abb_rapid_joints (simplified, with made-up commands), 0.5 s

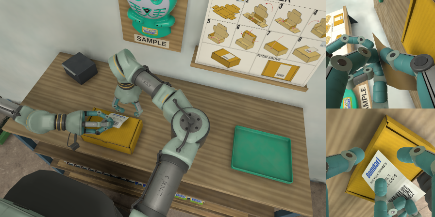R joints 96 11 -92 79 -120 110 27, 540 -9 155, 0 0 -100, -100 -9 0, 47, tips 0 -32 147, 28 16 147, -27 16 146. L joints 88 52 -120 130 -37 -26 148, 452 37 145, 45 -86 -23, -45 0 -89, 0, tips 0 7 146, 5 -4 146, -6 -4 146. Torso joints 343. Base. Camera 133 -266 884, 52 16 -84, 35 -93 4
T_ROB_R: MoveAbsJ [96.4,10.8,-91.8,78.8,-119.6,110.4,26.8], v10, fine, tool0;
T_ROB_R: g_MoveTo 47.3;
T_ROB_R: Set_thumb [0.0,-31.6,146.8];
T_ROB_R: Set_index [27.5,15.7,146.7];
T_ROB_R: Set_middle [-27.3,15.9,146.5];
T_ROB_L: MoveAbsJ [87.6,51.5,-120.3,130.4,-37.2,-26.4,147.7], v10, fine, tool0;
T_ROB_L: g_MoveTo 0.0;
T_ROB_L: Set_thumb [0.0,7.5,146.3];
T_ROB_L: Set_index [5.4,-4.1,145.7];
T_ROB_L: Set_middle [-5.9,-4.1,146.2];
Set_torso [343.2];
Set_base [0.0,0.0,0.0];

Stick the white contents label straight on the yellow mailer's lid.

T_ROB_R: MoveAbsJ [96.0,10.4,-91.8,78.4,-119.7,110.1,27.0], v10, fine, tool0;
T_ROB_R: g_MoveTo 47.2;
T_ROB_R: Set_thumb [0.0,-31.9,146.9];
T_ROB_R: Set_index [27.0,16.0,146.7];
T_ROB_R: Set_middle [-27.6,16.0,146.5];
T_ROB_L: MoveAbsJ [81.7,52.5,-116.2,128.7,-37.1,-22.7,147.3], v50, fine, tool0;
T_ROB_L: Set_thumb [0.0,-3.7,140.4];
T_ROB_L: Set_index [-7.2,4.3,137.7];
T_ROB_L: Set_middle [7.0,3.8,137.9];
